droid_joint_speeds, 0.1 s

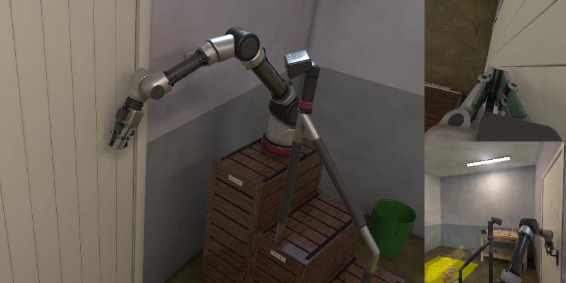R joints -75 38 77 1 40 -20, 522 634 1008, 10 41 -91, 99 5 13, 15. Camera -727 1610 1882, 56 -68 -47, -74 -67 9

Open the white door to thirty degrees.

[-0.12, 0.59, -0.89, -0.48, 1.40, 0.21, 1.00]
